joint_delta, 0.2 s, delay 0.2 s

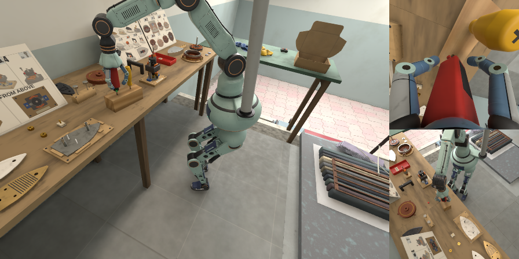R joints -14 29 78 -3 63 -130, 536 135 957, 0 0 -100, -82 57 0, 60, tips 0 -40 146, 32 19 147, -32 19 147. Torso joints 220. Base. Camera 193 950 1412, -7 -75 -66, -99 0 10

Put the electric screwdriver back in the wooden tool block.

R499484479500536500505t500499501i503502500m497501500 B500500500
